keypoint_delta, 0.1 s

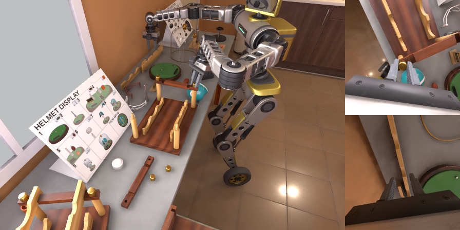R -147 680 1467, 0 100 1, 94 0 -35, 38. L 113 608 904, -22 96 -15, -57 0 82, 22. Base. Camera 785, 0 67 74, 100 0 0

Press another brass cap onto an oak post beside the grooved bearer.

R500499500 L501497500512500482488500518 B500500500
